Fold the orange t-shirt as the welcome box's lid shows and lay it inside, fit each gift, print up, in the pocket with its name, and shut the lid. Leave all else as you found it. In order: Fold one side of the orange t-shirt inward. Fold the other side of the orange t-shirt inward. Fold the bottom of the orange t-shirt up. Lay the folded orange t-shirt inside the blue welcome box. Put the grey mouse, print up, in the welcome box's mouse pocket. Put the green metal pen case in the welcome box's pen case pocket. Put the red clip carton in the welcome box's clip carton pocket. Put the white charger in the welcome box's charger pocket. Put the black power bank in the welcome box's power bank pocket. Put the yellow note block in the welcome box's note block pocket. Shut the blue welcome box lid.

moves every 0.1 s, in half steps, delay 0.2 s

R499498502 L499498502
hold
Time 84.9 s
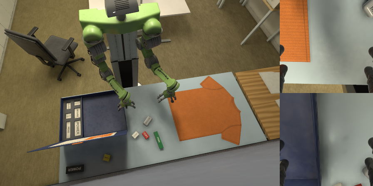C565 R480830368500600500598500518126t518426647i518574647m482574647r482426647e437786428 L570806380500600500402500482126t518574647i518426647m482426647r482574647e533761445

R499500502e500498500 Le503514497
hold
Le503514497
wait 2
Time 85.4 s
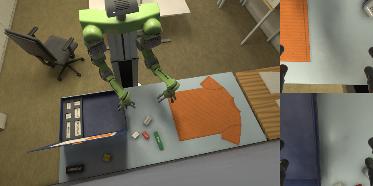C565 R480830368500600500598500518126t518426647i518574647m482574647r482426647e437786428 L570806380500600500402500482126t518574647i518426647m482426647r482574647e534764445

L499498502
hold
hold
B500502500
B500506500
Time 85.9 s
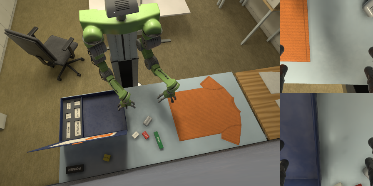C565 R480830368500600500598500518126t518426647i518574647m482574647r482426647e437786428 L570806380500600500402500482126t518574647i518426647m482426647r482574647e534764445

B500512500
B500519500
B500525500
B500531499
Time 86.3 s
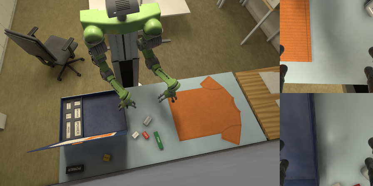C565 R483830368501600500598499518126t518426647i518574647m482574647r482426647e439786429 L572806380500600500402500482126t518574647i518426647m482426647r482574647e536764445

B500536499
B500542500
B500546500
B500550499
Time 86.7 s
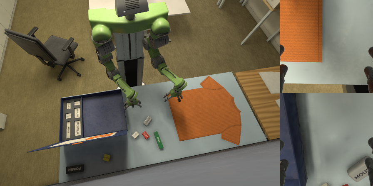C565 R499830371500600500598500518126t518426647i518574647m482574647r482426647e455786432 L588806383500600500402500482126t518574647i518426647m482426647r482574647e552764448

B500554499
B500558500
B500561500
B500564499
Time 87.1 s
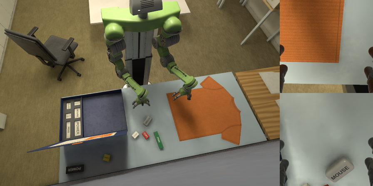C565 R520830375500600500598500518126t518426647i518574647m482574647r482426647e477786436 L609806387500600500402500482126t518574647i518426647m482426647r482574647e574764452

B500566499
B500567499
B500568500
B500568499
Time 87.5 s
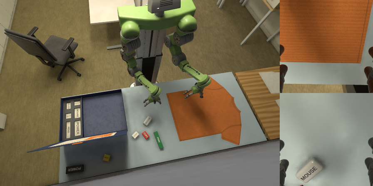C565 R547830380500600500598500518126t518426647i518574647m482574647r482426647e504786441 L636806391500600500402500482126t518574647i518426647m482426647r482574647e601764457

B500568499
B500567499
B500566500
B500564500
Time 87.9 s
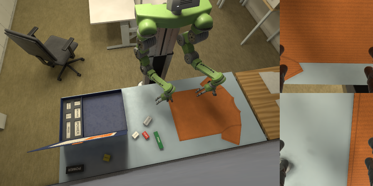C565 R575830385500600500598500517126t518426647i518574647m482574647r482426647e532786446 L664806396500600500402500483126t518574647i518426647m482426647r482574647e629764462

B500561499
B500558499
B500555499
B500552500
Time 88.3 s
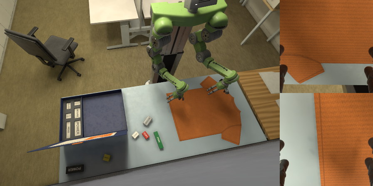C565 R600830389500600500599500517126t518426647i518574647m482574647r482426647e557786451 L690806401500600500402500483126t518574647i518426647m482426647r482574647e654764466

B500547500
B500542500
B500537499
B500532499
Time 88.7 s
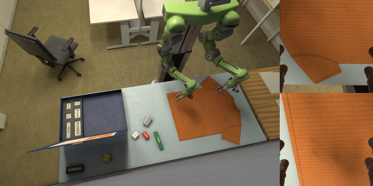C565 R618830393500600500599500517126t518426647i518574647m482574647r482426647e573786453 L707806404500600500402500483126t518574647i518426647m482426647r482574647e670764469

B500526500
B500520500
B500514500
B500508500
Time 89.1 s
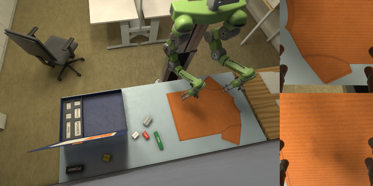C565 R631830395500600500599500517126t518426647i518574647m482574647r482426647e588786456 L721806406500600500401500483126t518574647i518426647m482426647r482574647e685764471

hold
hold
hold
hold
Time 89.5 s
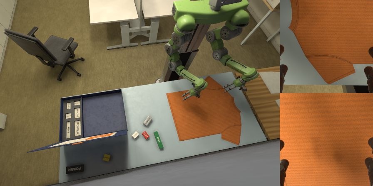C565 R633830395500600500599500517126t518426647i518574647m482574647r482426647e590786457 L722806406500600500401500483126t518574647i518426647m482426647r482574647e687764472

hold
hold
B497501500
B486505501
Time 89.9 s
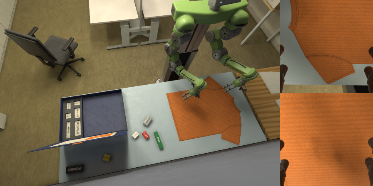C565 R633830395500600500599500517126t518426647i518574647m482574647r482426647e590786456 L722806406500600500401500483126t518574647i518426647m482426647r482574647e687764472

B471511501
B458517502
B452519502
B452519503
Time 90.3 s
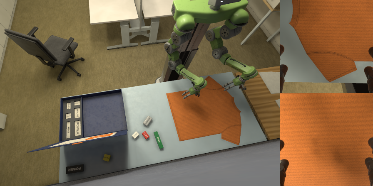C565 R635830404500600501598499517126t518426647i518574647m482574647r482426647e592786468 L724806415500600501402501483126t518574647i518426647m482426647r482574647e689764483

B460515502
B474510502
hold
hold
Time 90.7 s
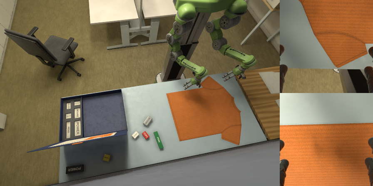C565 R640829426500600499598500518126t518426647i518574647m482574647r482426647e596786484 L729806438500600499402499482126t518574647i518426647m482426647r482574647e693764500

hold
hold
hold
hold
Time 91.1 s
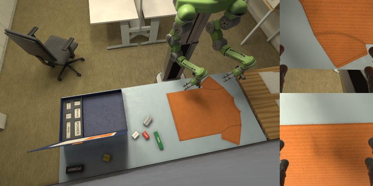C565 R639830422500600501598500518126t518426647i518574647m482574647r482426647e596786484 L728807434500600501402500482126t518574647i518426647m482426647r482574647e693764500

hold
hold
hold
hold
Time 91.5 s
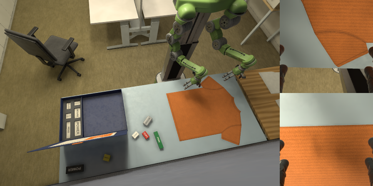C565 R640829424500600500598500518126t518426647i518574647m482574647r482426647e596786484 L729806436500600500402500482126t518574647i518426647m482426647r482574647e693764501

R493500499t500501500i500499500m500499500r500501500 L496502499500502500500t500499500i500501500m500501500r500499500
R485498503t500504501i500495502m500495502r500505502 L493502505500506500500t500496501i500506502m500506502r500494502
R478500505t500515504i500478505m500478505r500522505 L490504510500512500500t500485504i500522506m500522506r500478506
R472502503t500504500i500496500m500496500r500504500 L488508511500514500500t500496500i500504500m500504500r500496500
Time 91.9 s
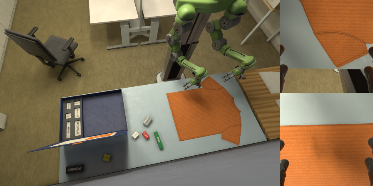C565 R638830423500600500598500518126t518428647i518572647m482572647r482428647e595786485 L728807435500600500401500484126t518572647i518428647m482428647r482572647e693764501

R464504499t500500498 L484514510500518500500t500499499
R460506499t500497497i500505496m500505496r500495496 L481518511500520500500i500494496m500494496r500506496
R460506499t500501499 L481520511500522500500t500499499i500499498m500499498r500501498
R460506501t500505500i500498499m500498499r500502499e494498508 L483522515500520500500t500496499i500503499m500503499r500497499e492524517
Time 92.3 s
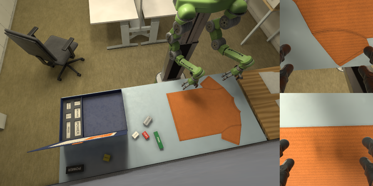C565 R632831423500600500598500518117t518433647i518566648m482566648r482434648e593786487 L725809437500600500400500496117t518567647i518434648m482434648r482566648e691767503

R460508501t500506500i500495500m500495500r500505500 L483522515500520500500t500494500i500504500m500504500r500496500
R460510501t500507501i500490502m500490502r500510502 L482522516500520500500t500496500i500505500m500505500r500495500
R462510500t500499500i500498500m500498500r500502500 L482524516500522500500i500505500m500505500r500495500
R464510499t500501500i500496500m500496500r500504500e497498507 L483526517500522500500t500498500i500505500m500505500r500495500e491526521
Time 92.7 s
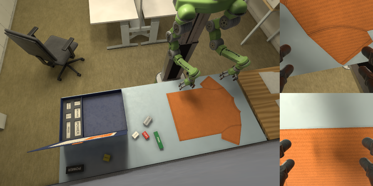C565 R623832423500600500598499518105t518440647i518560647m482560647r482440647e591786491 L722814440500600500401500511107t518561647i518438647m482438647r482562647e689771507

R463512501t500501499i500498499m500498499r500502499e494502513 L483528517500522500500i500505500m500505500r500495500e494516511
R499500502500500500500t500506499i500497499m500497499r500503499 L499500502500500500500t500495500i500505500m500505500r500495500
Rt500504500i500496500m500496500r500504500 Lt500497500i500505500m500505500r500495500
Rt500504500i500496500m500496500r500504500 Lt500497500i500504500m500504500r500496500
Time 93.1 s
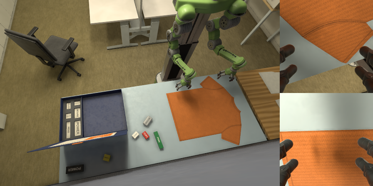C565 R618834423501600500598499518098t518442646i518556647m482556647r482444647e590787493 L719818442500600501402500522098t518558647i518444647m482444647r482556647e688774510

Rt500503500 Lt500497500
Rt500503500 Lt500497500
Rt500507501i500487500m500487500r500513500 Lt500497500i500506500m500506500r500494500
Rt500513500i500479499m500479499r500521499e500498500 Lt500492500i500515500m500515500r500485500e503512497
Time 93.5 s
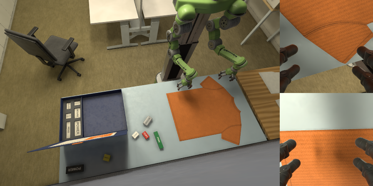C565 R620834423500600500598500518090t518446646i518553647m482553647r482447647e590787492 L720817441500600500402500519090t518554647i518448647m482448647r482552647e688773509

Rt500501500i500499500m500499500r500501500 Lt500499500i500501500m500501500r500499500
Rt500495500i500510500m500510500r500490500 Li500494500m500494500r500506500
Rt500493500
hold
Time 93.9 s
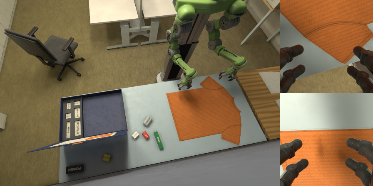C565 R620834423500600500598499518078t518451647i518545647m482545647r482455647e590786492 L720817441500600500402500519083t518551647i518452647m482452647r482548647e688774509

hold
hold
R494500501 L497504503500502500500
R489502501t500502500i500499500m500499500r500501500 L495510506500506500500t500498500i500502500m500502500r500498500
R480506502 L492518509500512500500t500494499i500506500m500506500r500494500
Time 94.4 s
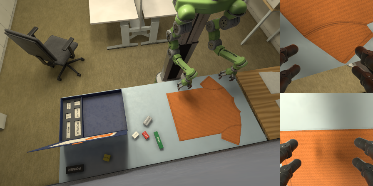C565 R619834422500600500598499518087t518448647i518551647m482551647r482448647e590786492 L720817441500600500402500520088t518552647i518448647m482448647r482552647e688775509

R475510503t500504500i500497500m500497500r500503500 L488526511500516500500t500496500i500502500m500502500r500498500
R469514503i500495500m500495500r500505500 L486532514500518500500i500504500m500504500r500496500
R465516502t500510500i500485500m500485500r500515500 L485536519500520500500t500491500i500514500m500514500r500486500
R465516502t500502500i500496500m500496500r500504500 L484538520497520500500t500498500i500503500m500503500r500497500
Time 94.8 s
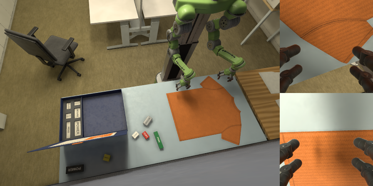C565 R614836423501600501598499518081t518452647i518549647m482549647r482451647e590787494 L718823443500600501404500530080t518548647i518452647m482452647r482548647e687777511

R466516501499500502500t500501500i500498500m500498500r500502500 L484538520497520500500t500499500i500502500m500502500r500498500
R466518501t500499500 L485538521500522500500t500499500i500501500m500501500r500499500
R499500502500500500500t500502500i500498500m500498500r500502500 L499500502500500500500t500498500i500502500m500502500
Rt500504500 Li500503500m500503500r500497500
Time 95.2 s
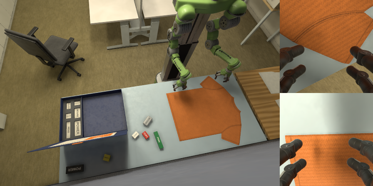C565 R608839422500600500598500518071t518455647i518543647m482543647r482457647e589787496 L715830447500600500409500542071t518544647i518457647m482457647r482543647e685780516

Rt500510499i500485498m500485498r500515498 Lt500496499i500506499m500506499r500494499
Rt500519497i500471494m500471494r500529494 L500500503i500506499m500506499r500494499
Rt500527493i500464489m500464489r500536489 Lt500496500
Rt500497501i500507502m500507502r500493502 Lt500499501i500498501m500498501r500503501
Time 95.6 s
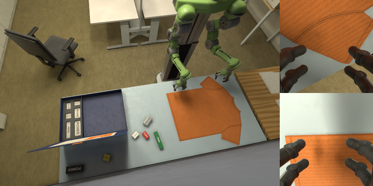C565 R609839423501600501598499518045t518467646i518528645m482528645r482472645e589787496 L715829446500600500408500540060t518540646i518463646m482463646r482536646e685780516

Rt500485503i500523505m500523505r500477505 Lt500502501i500495501m500495501r500505501
Rt500481504i500527506m500527506r500473506 Lt500502500
Rt500492501i500513501m500513501r500487501
Rt500497500
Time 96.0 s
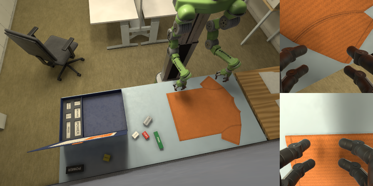C565 R609839423501600501598499518056t518463647i518535647m482535647r482465647e589787496 L715829446500600500408500540063t518540647i518461647m482461647r482539647e685780516

hold
L499500502
L497506503500504500500
L495516509500508500500
Re500498500 L490528515500512500500e493522515
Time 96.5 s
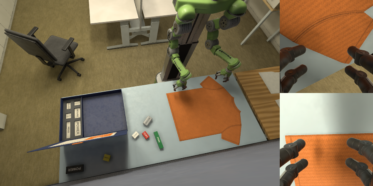C565 R609839423501600501598499518064t518460647i518540647m482540647r482460647e589787496 L715829446500600500408500540064t518540647i518460647m482460647r482540647e685780516

L486536520500518500500
R500498503 L484542523500522500500
L483544527500524500500
L480544530500526500500
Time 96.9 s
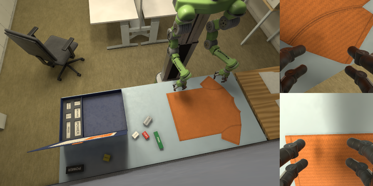C565 R609839423501600501598499518064t518460647i518540647m482540647r482460647e589787496 L713835449500600500413500550064t518540647i518460647m482460647r482540647e683784520

L480540530500526500500
L483534530500526500500
L486526527499522502500
L488518521500518500500
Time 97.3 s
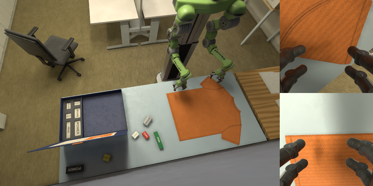C565 R609838423501600501598499518064t518460647i518540647m482540647r482460647e589787496 L710843454500600500422500563064t518540647i518460647m482460647r482540647e681785526

L492512517500512500500
L500500500500500500500
hold
hold
hold
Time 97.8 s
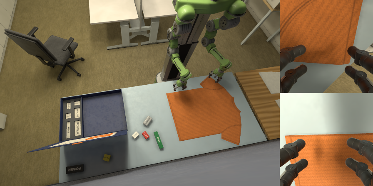C565 R609838423501600501598499518064t518460647i518540647m482540647r482460647e589787496 L708846457500600500428500570064t518540647i518460647m482460647r482540647e680785529

hold
R494502501t500501500i500499500m500499500r500501500 L499502502t500499500i500501500m500501500r500499500
R486504501t500506499i500491499m500491499r500509499 L499504502t500494500i500509499m500509499r500491499
R477508500t500502500i500498500m500498500r500502500 L499508502500502500500t500498500i500502500m500502500r500498500
R472512500t500505500i500494500m500494500r500506500 L500512500t500496499i500505499m500505499r500495499
R467518499t500515497i500480496m500480496r500520496 L500514500500502500500t500486497i500519496m500519496r500481496
